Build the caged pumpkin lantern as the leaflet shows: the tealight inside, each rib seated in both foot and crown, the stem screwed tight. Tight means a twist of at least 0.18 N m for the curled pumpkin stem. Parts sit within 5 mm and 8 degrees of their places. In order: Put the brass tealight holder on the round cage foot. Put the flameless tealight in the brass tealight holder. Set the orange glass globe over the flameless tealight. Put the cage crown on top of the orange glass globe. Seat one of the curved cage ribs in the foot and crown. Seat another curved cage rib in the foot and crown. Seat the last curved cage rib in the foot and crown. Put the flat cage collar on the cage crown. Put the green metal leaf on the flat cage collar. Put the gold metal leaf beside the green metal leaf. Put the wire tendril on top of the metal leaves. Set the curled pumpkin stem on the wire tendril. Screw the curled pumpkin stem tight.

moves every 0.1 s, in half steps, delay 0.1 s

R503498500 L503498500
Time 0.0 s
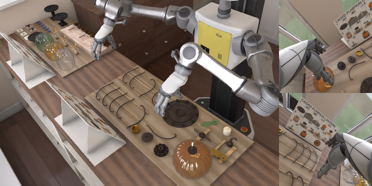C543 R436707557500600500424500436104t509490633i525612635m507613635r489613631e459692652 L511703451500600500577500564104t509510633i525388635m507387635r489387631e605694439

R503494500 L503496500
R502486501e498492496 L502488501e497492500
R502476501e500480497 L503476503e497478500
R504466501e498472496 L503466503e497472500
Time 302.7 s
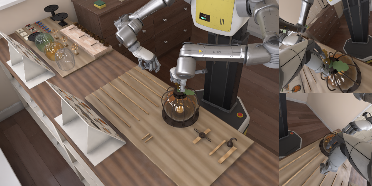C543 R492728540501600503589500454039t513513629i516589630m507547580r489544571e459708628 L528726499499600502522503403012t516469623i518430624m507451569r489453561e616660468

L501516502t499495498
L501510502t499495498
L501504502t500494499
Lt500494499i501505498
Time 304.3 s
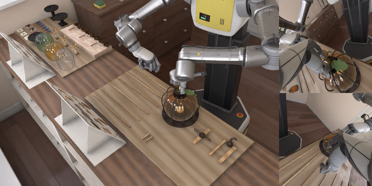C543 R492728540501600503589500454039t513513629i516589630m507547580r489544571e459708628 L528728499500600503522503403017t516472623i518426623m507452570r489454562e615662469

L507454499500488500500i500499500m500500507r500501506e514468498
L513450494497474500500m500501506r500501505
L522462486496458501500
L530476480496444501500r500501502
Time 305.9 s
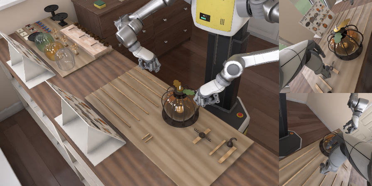C543 R493728540501600503589500454039t513513629i516589630m507547580r489544571e459708628 L556734471506600498599494513020t515475623i517425623m507453580r489457571e662652472

L488580458498446507500
L482584463498448507500
L481584469498452507500e467590499
L482580476497460505500
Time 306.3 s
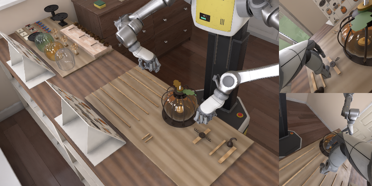C543 R492728540501600503589500454039t513513629i516589630m507547580r489544571e459708628 L553751462503600501586497551020t515475623i517425623m507453580r489457571e660670471

L488566486497474503500
L495546494498488501500
L499524498498496501500
hold
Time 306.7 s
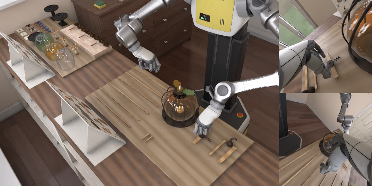C543 R492728540501600503589500454039t513513629i516589630m507547580r489544571e459708628 L551764459501600500577499564020t515475623i517425623m507453580r489457571e655683471

hold
hold
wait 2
L498506501
L498514501
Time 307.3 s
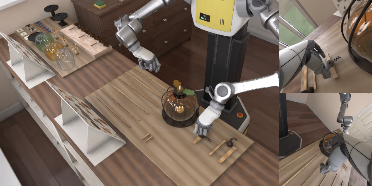C543 R492728540501600503589500454039t513513629i516589630m507547580r489544571e459708628 L551764459500600500577500564020t515475623i517425623m507453580r489457571e655685472

L498524501
L498530501
L498526501
L500514500
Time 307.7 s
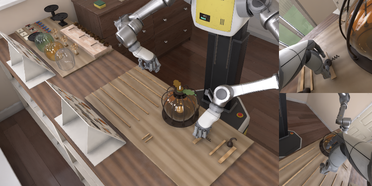C543 R492728540501600503589500454039t513513629i516589630m507547580r489544571e459708628 L550769459500600500577500564020t515475623i517425623m507453580r489457571e654688472

L501506502
L501500504
Lt500499499
hold
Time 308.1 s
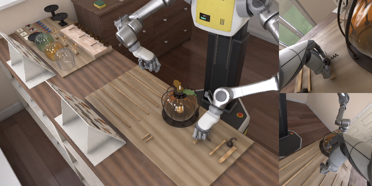C543 R492728540501600503589500454039t513513629i516589630m507547580r489544571e459708628 L550771458500600500577500564019t515475623i517425623m507453580r489457571e653690473

Lt500498500i500501501
Lt501495500i501504500
hold
L501500502t501495500i501505500
Lt499500500i499500500
